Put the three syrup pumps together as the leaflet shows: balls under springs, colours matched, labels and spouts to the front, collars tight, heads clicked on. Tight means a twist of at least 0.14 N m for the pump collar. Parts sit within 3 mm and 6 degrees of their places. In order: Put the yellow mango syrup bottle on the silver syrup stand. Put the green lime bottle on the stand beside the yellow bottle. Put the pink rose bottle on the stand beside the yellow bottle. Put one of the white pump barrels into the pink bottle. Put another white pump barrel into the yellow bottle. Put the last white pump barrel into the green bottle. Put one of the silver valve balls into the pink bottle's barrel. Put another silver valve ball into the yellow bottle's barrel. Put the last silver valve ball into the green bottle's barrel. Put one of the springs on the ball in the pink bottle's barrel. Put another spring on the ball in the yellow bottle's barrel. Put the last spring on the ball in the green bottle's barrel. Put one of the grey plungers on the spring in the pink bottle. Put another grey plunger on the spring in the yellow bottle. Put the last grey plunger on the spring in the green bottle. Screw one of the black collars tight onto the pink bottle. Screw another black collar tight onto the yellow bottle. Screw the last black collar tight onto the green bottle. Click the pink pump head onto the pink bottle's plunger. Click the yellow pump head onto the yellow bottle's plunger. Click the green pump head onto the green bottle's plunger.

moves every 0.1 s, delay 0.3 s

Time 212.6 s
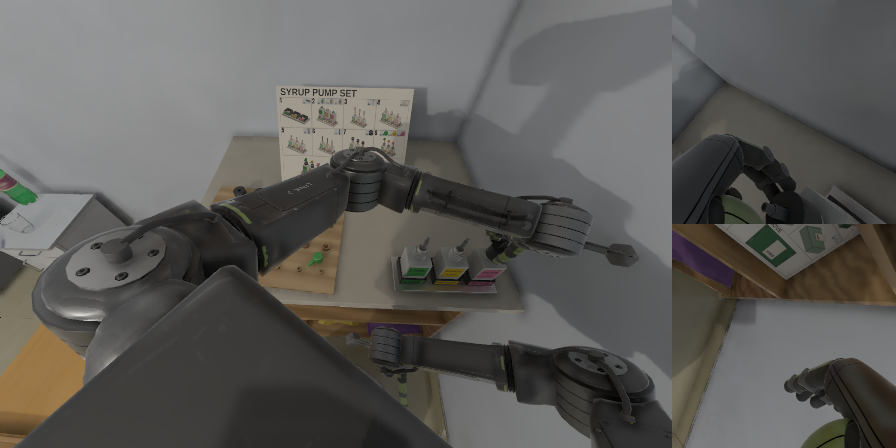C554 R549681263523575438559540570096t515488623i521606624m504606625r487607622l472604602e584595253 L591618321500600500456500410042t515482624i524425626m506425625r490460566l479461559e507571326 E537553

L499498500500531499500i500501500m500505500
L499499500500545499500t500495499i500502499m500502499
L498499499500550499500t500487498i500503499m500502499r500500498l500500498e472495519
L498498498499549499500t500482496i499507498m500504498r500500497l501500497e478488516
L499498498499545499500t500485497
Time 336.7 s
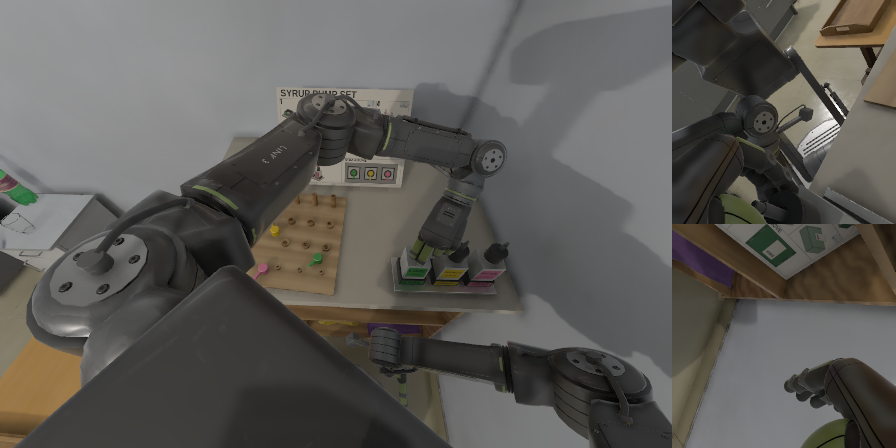C554 R549682263523575438559540570096t515488623i521606624m504606625r487607622l472604602e584596253 L549620322500600500556500583031t516476625i524430626m506430625r490457556l478458551e494555338 E537553

L499499499500511500500
R500499499 L499499499500496500500
Lt493474492
hold
hold
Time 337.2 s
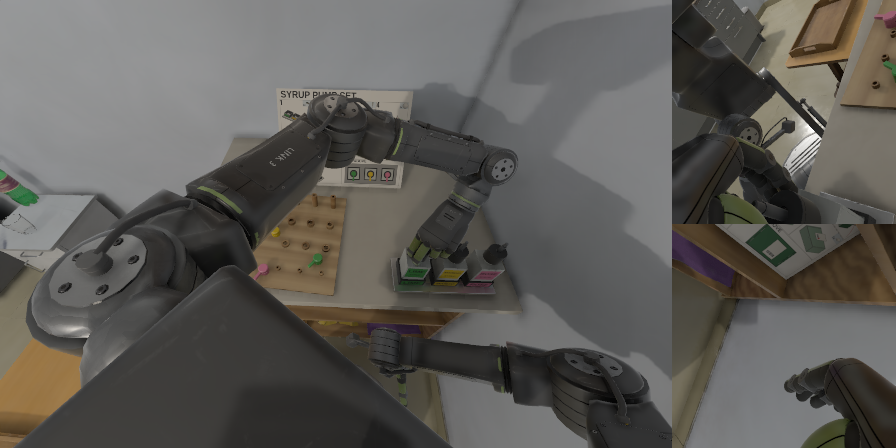C554 R549683263523575438559540570096t515488623i521606624m504606625r487607622l472604602e584596253 L549621322500600500571500571030t519476625i523430626m506431625r490457556l478458551e498555336 E537553

hold
L500498499t496483496i499510498m500507498
Lt499496499i500502499m500502499
L500497499t500502500i500499500m500499500
Lt500503500i500496500m500496500
L499496499t499507500i500494500m500493500r500500501l500500501
L499494499t498510500i500490500m500489500r500502504l500501504
L499489499t498507500i500493500m501493500r500501503l501503504
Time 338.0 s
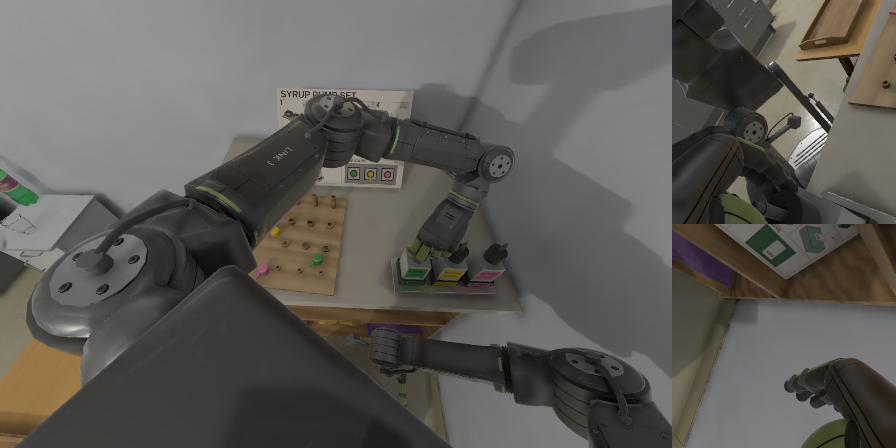C554 R549683263523575438559540570096t515488623i521606624m504606625r487607622l472604602e584596253 L549621322500600500566500575034t518478625i524429626m506429625r490457556l478458551e497555337 E537553

L500482499i500497500m501497500r500502506l500501504
L500475499
Re500500500 L499471499r500500504l500500502e499483501
L499475498r500500502
L500480499r500500502l500500502
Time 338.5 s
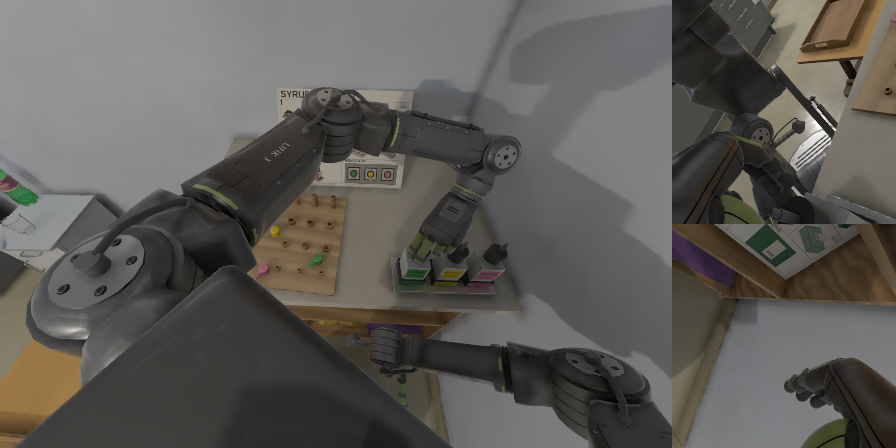C554 R549683263523575438559540570096t515488623i521606624m504606625r487607622l472604602e584596253 L549615322500600500567500574052t516487625i524420626m506419625r490459561l478460555e496553337 E537553

L500482499r500500502l500500502
L500482499r500500502
L499483499
L499485499l501500501
L500491498
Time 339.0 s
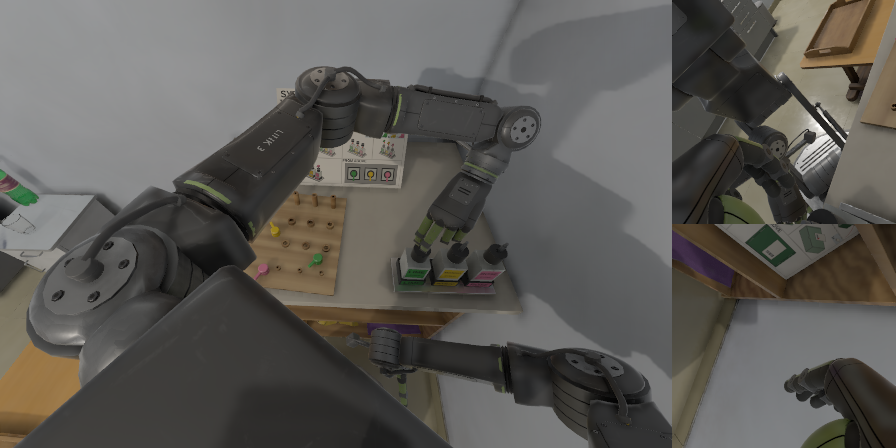C554 R549683263523575438559540570096t515488623i521606624m504606625r487607622l472604602e584596253 L549604322500600500567500575052t516487625i524420626m507420625r490459565l478460558e496546338 E537553

L500496499
hold
hold
B500500501
B499497508
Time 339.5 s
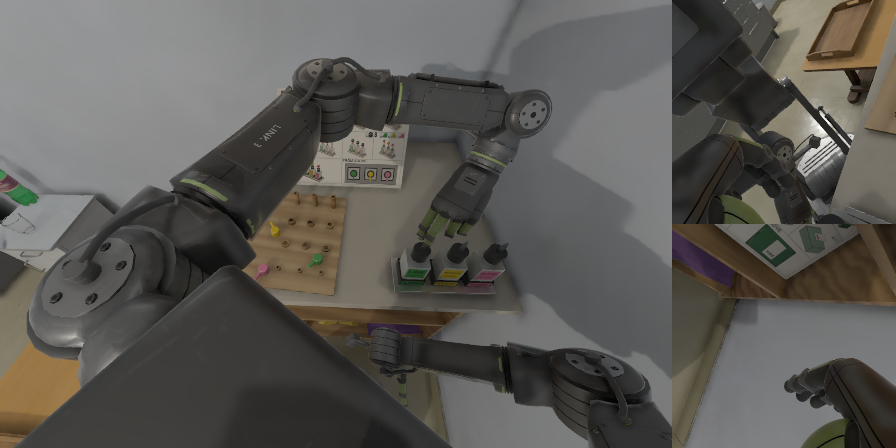C554 R549683263523575438559540570096t515488623i521606624m504606625r487607622l472604602e584596253 L549598322500600500567500575052t516487625i524420626m507420625r490459566l479460559e495543338 E537553

B498493522
B498488539
L500499497 B497484552
B496480561
B496479567
B497478569
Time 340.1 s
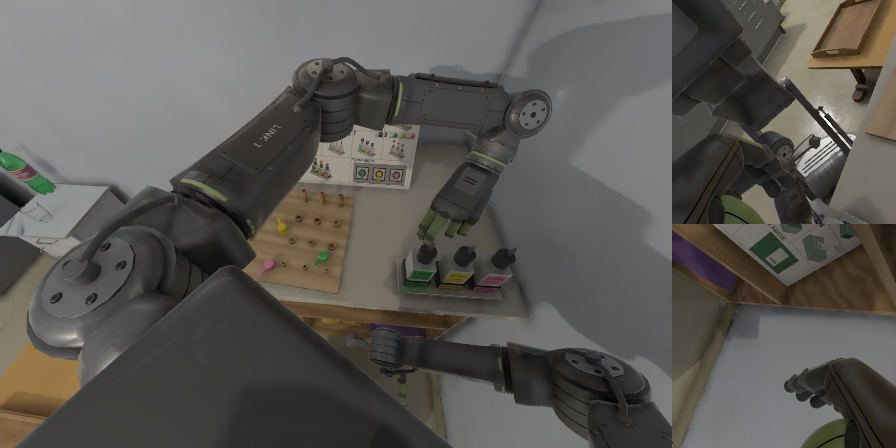C554 R549683262523575438559540570096t515488623i521606624m504606625r487607622l472604602e584596252 L549598322500600499567500575052t516487625i524420626m507420625r490459566l479460559e496543337 E537553

B497479566
B497481560
L500499499500501500500 B497485549
B498489536
B499494520
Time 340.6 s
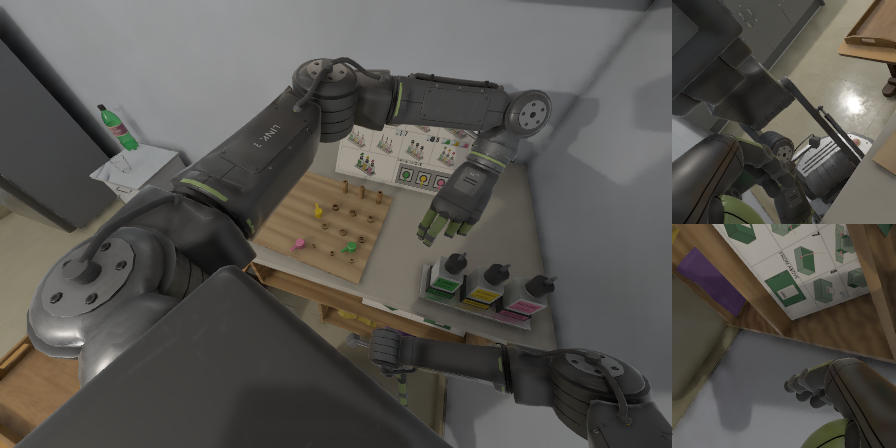C554 R549683263523575438559540570096t515488623i521606624m504606625r487607622l472604602e584596253 L549598322500600500567500575052t516487625i524420626m507420625r490459566l479460559e495543338 E537553

hold
hold
hold
hold
hold
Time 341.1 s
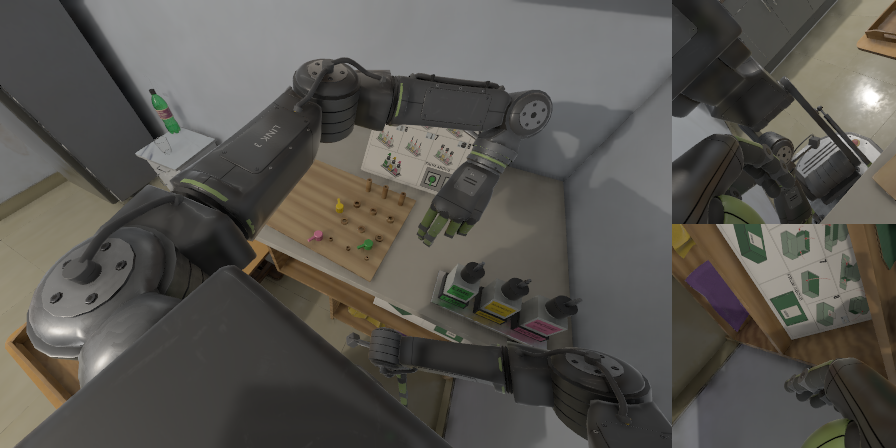C554 R549683263523575438559540570096t515488623i521606624m504606625r487607622l472604602e584596253 L549598322500600500567500574052t516487625i524420626m507420625r490459566l479460559e495544338 E537553

E499500
E484502
E457506
E431510
E421512
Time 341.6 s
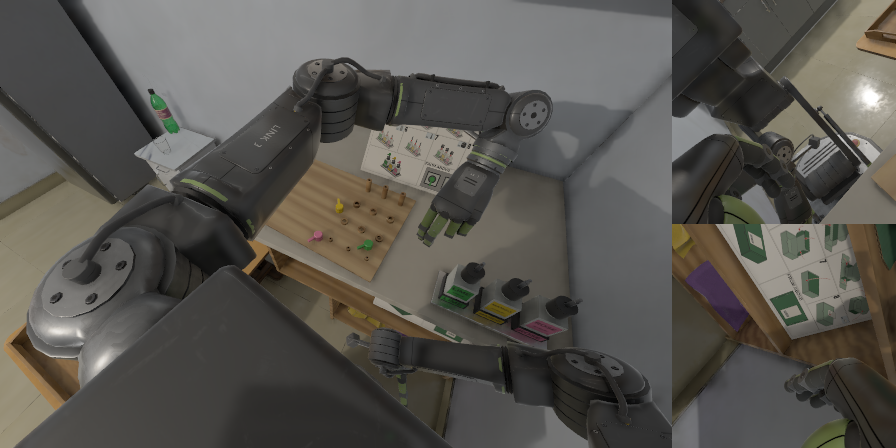C554 R549683263523575438559540570096t515488623i521606624m504606625r487607622l472604602e584596253 L549598322500600500567500574052t516487625i524420626m507420625r490459566l479460559e495543338 E537553

E434510
hold
hold
hold
hold
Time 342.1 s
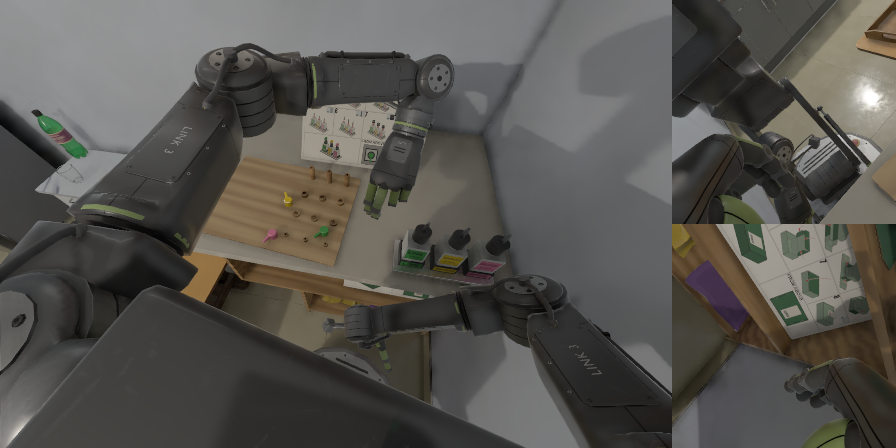C556 R537682277541575448534540585096t515488623i521606624m504606625r487607622l472604602e573595278 L519597334500600500541500591052t516487625i524420626m507420625r490459566l479460559e463543332 E520556

hold
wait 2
L495494499500495500500t499495500i500505500m500505501
L486490500500488500500m500505501
L468496501500481500500t500499500i500501500m499500500
L452506502500476500500t500493499i499504499m500503499r500500499e440503498
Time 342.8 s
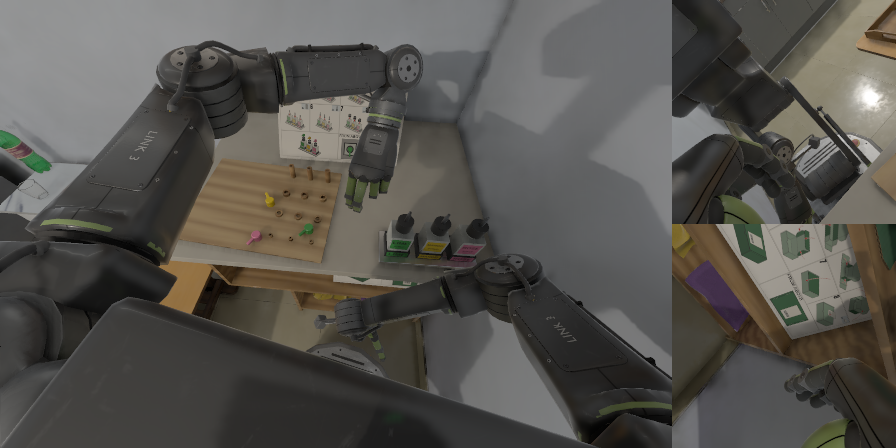C557 R534682279544575451529540587096t515488623i521606624m504606625r487607622l472604602e570595283 L513597335500600500536500593052t516487625i524420626m507420625r490459566l479460559e457542330 E516556

L443515503500474500500t500499500i500501500m500501500r499500500e433505492
L441521504500474500500t500499500i500501500m500502500e433508485
L442525503500475500500
L444527503499476501500
L446530503499476501500
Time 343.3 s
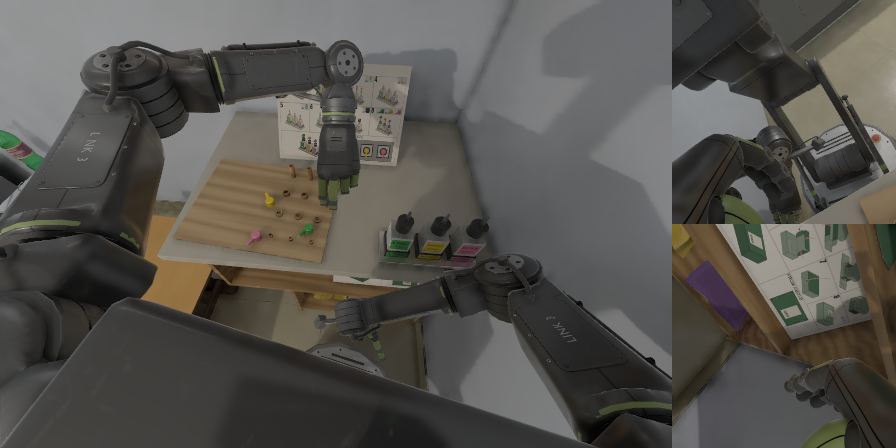C557 R534682279544575451529540587096t515488623i521606624m504606625r487607622l472604602e570595283 L494599336500600500500500600040t515480624i523426625m506425625r490459566l479460559e431543328 E516556

L448534503500477500500e456510472
L450538503500478500500
L454540503500478501500
L462543502500479501500
L472543501501482500500
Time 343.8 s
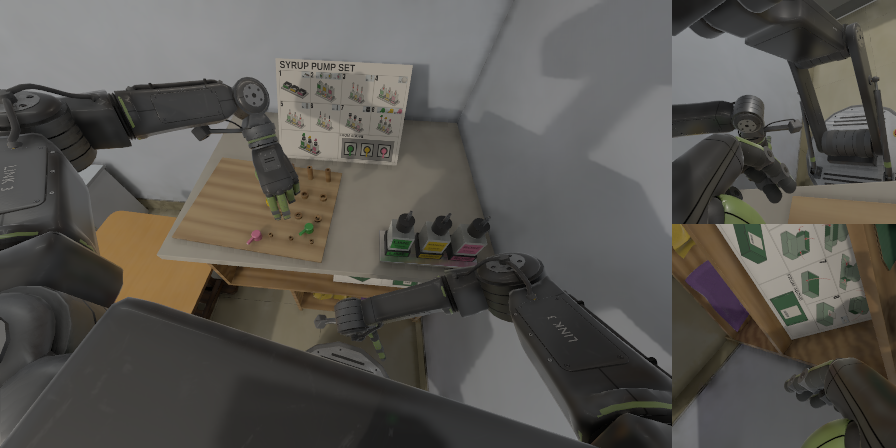C557 R534681279544575451529540587096t515488623i521606624m504606625r487607622l472604602e571594283 L466613339500600500459500591042t515482625i524425626m506425625r490460566l479460559e401549315 E516556

L485535500501489500500
L495524500501495501500
L500512499
L501503499500499500500
hold
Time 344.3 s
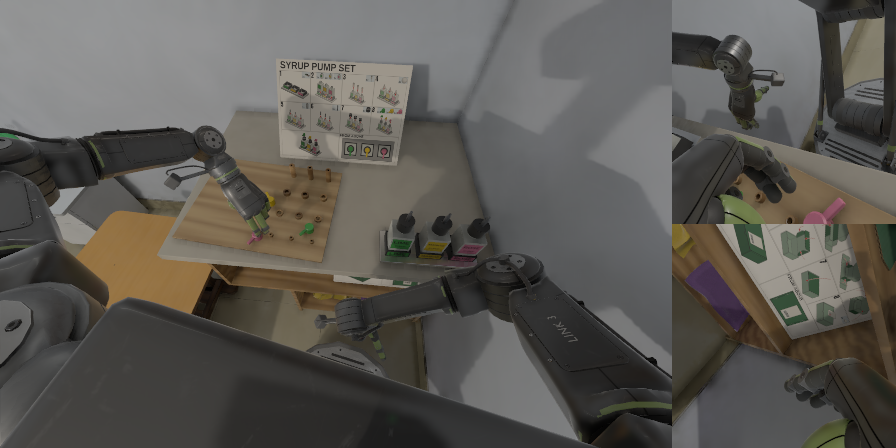C557 R535681279544575451529540587096t515488623i521606624m504606625r487607622l472604602e571595283 L445638340500600500428501569042t515482625i524425626m506425625r490460566l479460559e392557305 E516556

hold
hold
hold
L502498498
hold
hold
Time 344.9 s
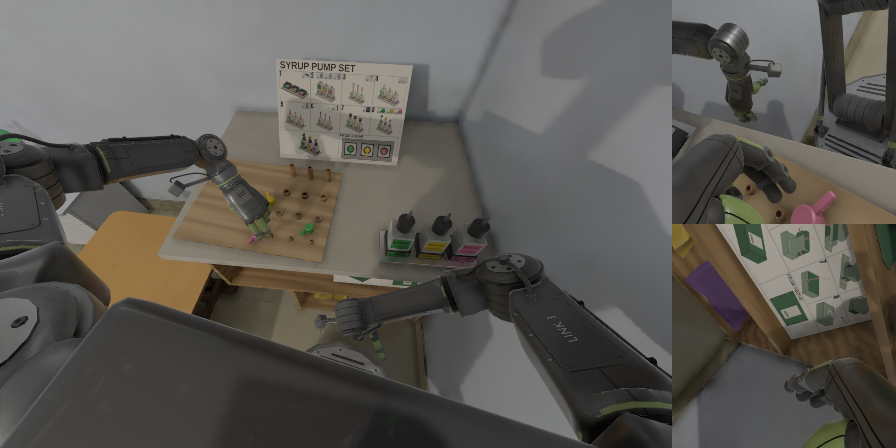C557 R535681279544575451529540587096t515488623i521606624m504606625r487607622l472604602e571595283 L444641340500600500426500568042t515482625i524425626m506425625r490460566l479460559e392558305 E516556

L501498499
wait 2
L500503498t500495500i500505500m500505500e502499502
L498508498e502501501
L498509498t500495500i500506500m500505500e502504501
L499509498t500495500i500506500m500505500e502505501
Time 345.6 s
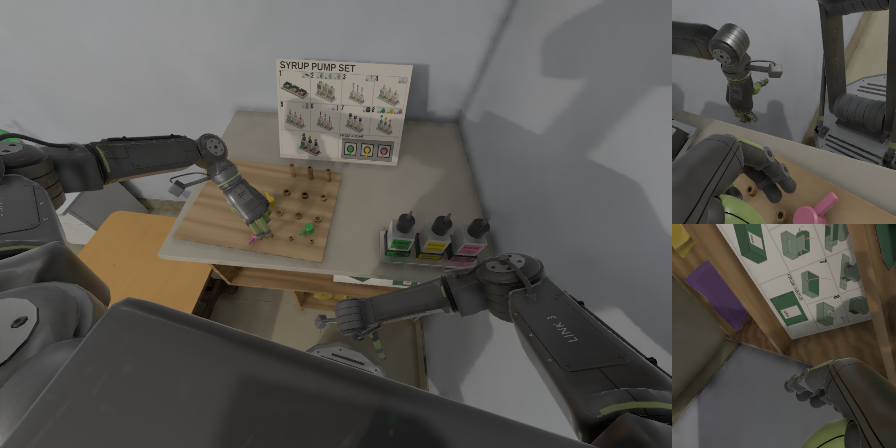C557 R534681279544575451529540587096t515488623i521606624m504606625r487607622l472604602e571595283 L445641340500600500427500568042t515482625i524425626m506425625r490460566l479460559e392558305 E516556

L500506498t500495500i500506500m500505500e502502502
L501504499t500495500i500506500m500505500
Lt500495500i500506500m500505500
Lt500495500i500506500m500505500
L500499499t500500499i500501500m500505500
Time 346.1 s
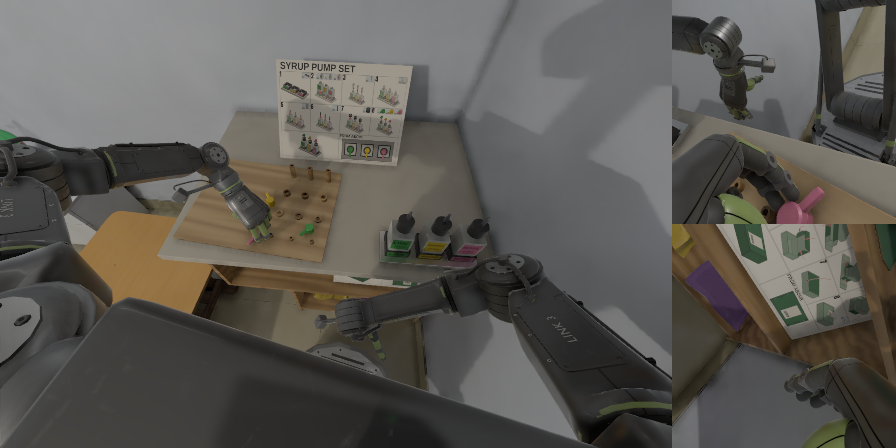C557 R534682279544575451529540587096t515488623i521606624m504606625r487607622l472604602e571595283 L444646340500600500427500568025t515474625i524435626m506433625r490460566l479460559e393559306 E516556

Lt500494499i499504499m500502499
Lt501486496i498507497m500505497r500500498l500500498
Lt502479494i498509497m500507496r500500497
Lt501484495i499508497m500506497l501500497
Lr500500497
L501496499r500500497l501499498
L503486498l500500498
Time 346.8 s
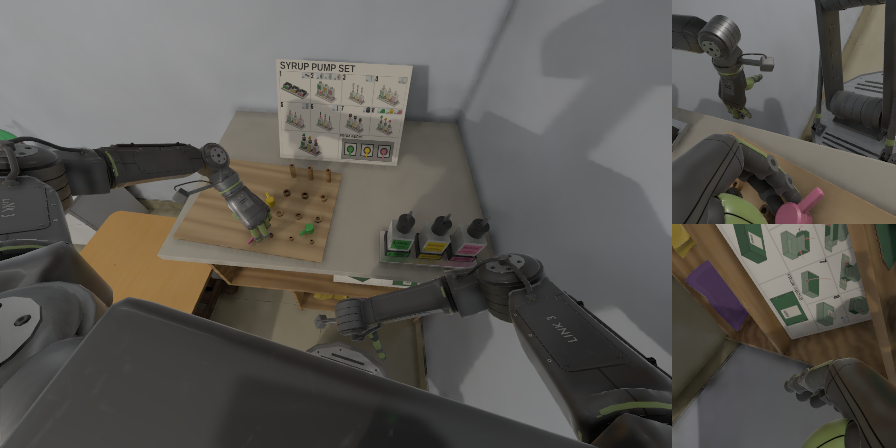C557 R535682279544575451529540587096t515488623i521606624m504606625r487607622l472604602e571595283 L444647340500600500427500568019t515471625i524438626m506438625r490460564l479460558e393560306 E516556

L506474498500499500500t502485496r500500497l500500498
L517463497500497500500
L531456496500495500500r500499497l500499498
L544456496500495500500e506485508
L552460495500495500500
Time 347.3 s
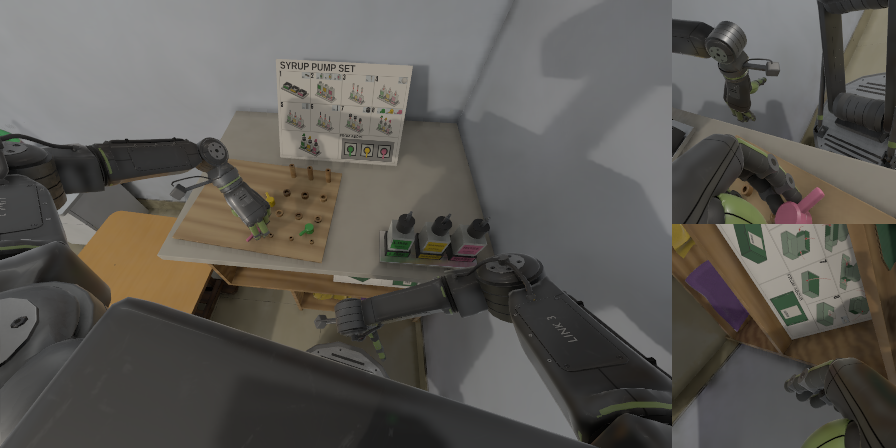C557 R534682279544575451529540587096t515488623i521606624m504606625r487607622l472604602e571595283 L445641340500600500426500567018t515471624i524438625m506437625r490460561l479460555e392558305 E516556

L557465495500495500500t502484496r500499498l500499498
L559469494499494500500
L560472494499494500500t502483495i498509497m499507497e528490523
L561474494500495500500t502482494r500499499e532489524
L562476494500495499500t503481494i498510497m500508497r500498499e537489523
